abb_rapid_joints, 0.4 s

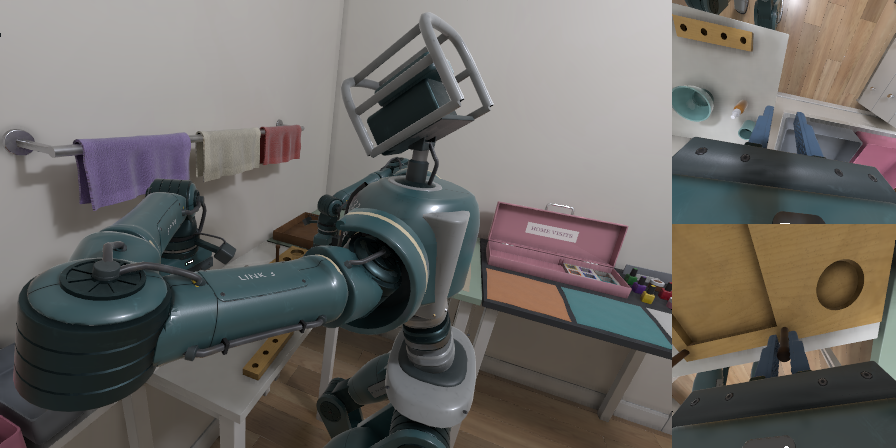R joints 103 73 -124 134 -102 72 -118, 308 -279 61, 0 0 -100, 0 -100 0, 15. L joints 121 68 -112 127 -77 89 -124, 350 270 206, 1 0 -100, 0 100 0, 30. Torso joints 357. Base. Camera -52 633 586, 32 -88 -36, -92 -38 10
T_ROB_R: MoveAbsJ [103.3,72.9,-124.0,134.0,-102.3,72.2,-118.4], vmax, fine, tool0;
T_ROB_R: g_MoveTo 14.8;
T_ROB_L: MoveAbsJ [120.9,68.4,-111.6,127.1,-77.2,88.8,-123.5], vmax, fine, tool0;
T_ROB_L: g_MoveTo 29.8;
Set_torso [356.9];
Set_base [0.0,0.0,0.0];

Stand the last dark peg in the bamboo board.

T_ROB_R: MoveAbsJ [102.4,72.6,-124.4,133.5,-103.3,71.3,-118.2], vmax, fine, tool0;
T_ROB_R: g_MoveTo 9.4;
T_ROB_L: MoveAbsJ [120.9,68.3,-111.6,127.0,-77.1,88.8,-123.5], vmax, fine, tool0;
Set_base [-0.1,0.0,0.0];
